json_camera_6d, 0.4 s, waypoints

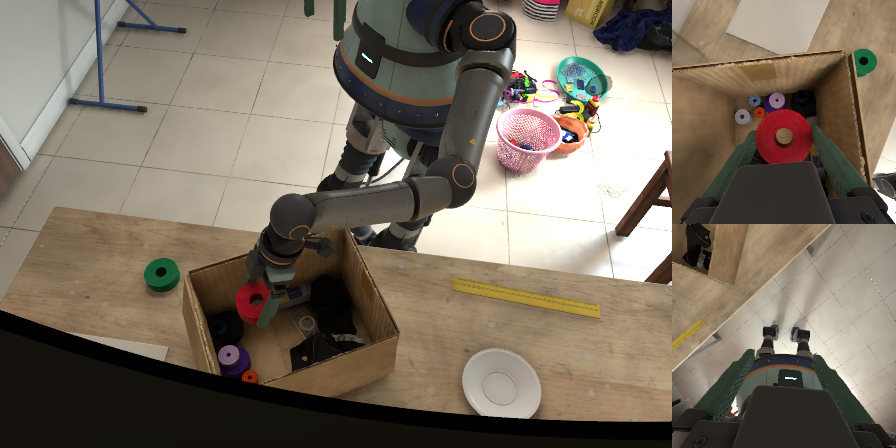R -23 -371 1017, -1 58 81, -60 -65 46, 80. L -139 136 977, -33 64 69, -35 -76 54, 71. Camera 1860, 1 -58 -81
{"right": {"position": [-0.023, -0.371, 1.017], "rotation": [-0.802, 0.479, -0.358, -0.598, -0.655, 0.463], "gripper": 0.080}, "left": {"position": [-0.139, 0.136, 0.977], "rotation": [-0.874, 0.065, -0.481, -0.355, -0.763, 0.541], "gripper": 0.071}}

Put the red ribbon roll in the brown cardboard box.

{"right": {"position": [-0.022, -0.371, 1.017], "rotation": [-0.802, 0.479, -0.358, -0.598, -0.655, 0.463], "gripper": 0.080}, "left": {"position": [-0.139, 0.188, 1.048], "rotation": [-0.874, 0.062, -0.482, -0.353, -0.764, 0.541], "gripper": 0.062}}
